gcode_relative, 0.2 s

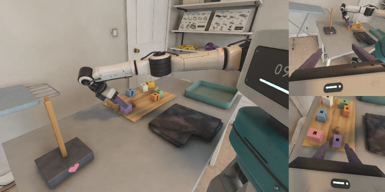R 542 -416 874, -41 -50 -76, -77 64 0, 68. L 420 324 1051, 29 -82 -50, -80 -49 33, 128. Base. Camera 404 257 1254, 1 -90 -44, -100 -2 2

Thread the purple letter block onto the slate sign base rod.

T1 G91 G1 X-9.6 Y-11.4 Z-18.1 A0.0 B-0.2 C-0.2 S67.6
